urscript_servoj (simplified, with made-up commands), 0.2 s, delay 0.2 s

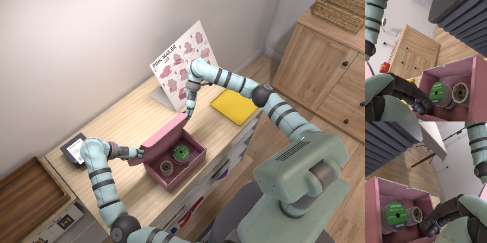R joints 71 41 -42 61 149 -116 -60, 554 -143 194, 14 21 -97, -60 79 9, 37, tips 13 15 104, 18 65 105, 4 64 105. L joints 69 39 -35 59 148 -123 -57, 556 162 193, 13 -22 -97, 60 79 -9, 38, tips 13 -14 104, 18 -65 105, 4 -65 105. Torso joints 272. Base. Camera 102 321 1131, 39 -37 -84, -71 -71 -2
right: servoj([1.2477, 0.7077, -0.7375, 1.0576, 2.6001, -2.0175, -1.0463])
right: rq_move(138)
right: set_thumb([0.013, 0.015, 0.104])
right: set_index([0.018, 0.065, 0.105])
right: set_middle([0.004, 0.064, 0.105])
left: servoj([1.2038, 0.6824, -0.6043, 1.0260, 2.5805, -2.1500, -0.9882])
left: rq_move(135)
left: set_thumb([0.013, -0.014, 0.104])
left: set_index([0.018, -0.065, 0.105])
left: set_middle([0.004, -0.065, 0.105])
set_torso([0.272])
set_base([0.000, 0.000, 0.0000])

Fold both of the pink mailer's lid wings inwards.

right: servoj([1.2484, 0.7069, -0.7375, 1.0528, 2.6005, -2.0194, -1.0486])
right: rq_move(175)
right: set_thumb([0.013, 0.021, 0.104])
right: set_index([0.018, 0.058, 0.105])
right: set_middle([0.004, 0.057, 0.105])
left: rq_move(177)
left: set_thumb([0.013, -0.021, 0.104])
left: set_index([0.018, -0.056, 0.105])
left: set_middle([0.003, -0.057, 0.105])
